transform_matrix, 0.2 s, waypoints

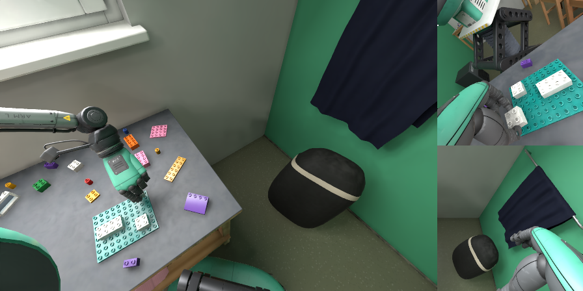R 395 -339 377, 0 0 -100, 100 0 0, 96, tips 15 -12 123, 21 106 124, 4 106 125, -13 107 122, -28 104 102. L 308 307 54, 0 0 -100, 65 76 0, 15, tips 16 -26 124, 16 -67 125, 6 -45 63, -10 -42 56, -22 -42 51. Base. Head 12 40. Camera 175 18 506, 59 16 -79, 20 -98 -5
right matrix: 0.001 1.000 -0.002 0.395 1.000 -0.001 0.001 -0.339 0.001 -0.002 -1.000 0.377; gripper: 0.096; thumb: 0.015 -0.012 0.123; index: 0.021 0.106 0.124; middle: 0.004 0.106 0.125; ring: -0.013 0.107 0.122; little: -0.028 0.104 0.102
left matrix: -0.756 0.655 -0.004 0.308 0.655 0.756 0.000 0.307 0.003 -0.003 -1.000 0.054; gripper: 0.015; thumb: 0.016 -0.026 0.124; index: 0.016 -0.067 0.125; middle: 0.006 -0.045 0.063; ring: -0.010 -0.042 0.056; little: -0.022 -0.042 0.051
base: 0.000 0.000 0.000
head: 0.210 0.697

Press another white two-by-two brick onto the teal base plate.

right matrix: 0.001 1.000 -0.002 0.396 1.000 -0.001 0.001 -0.339 0.001 -0.002 -1.000 0.377
left matrix: -0.689 0.725 -0.004 0.293 0.725 0.689 0.000 0.309 0.003 -0.003 -1.000 0.042; gripper: 0.000; thumb: 0.017 -0.040 0.120; index: 0.017 -0.053 0.122
